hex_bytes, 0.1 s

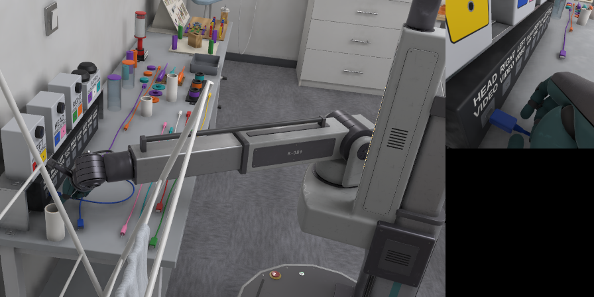R -360 848 1180, -50 87 0, 6 3 100, 7, tips 17 29 104, 18 67 105, 6 36 86, -9 32 78, -18 32 70. Base. Camera 874, 5 48 88, 99 -10 0

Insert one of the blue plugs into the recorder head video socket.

7FE7F4802800800800EE07FD81C8028017EF800800800800800800800800800800800800800
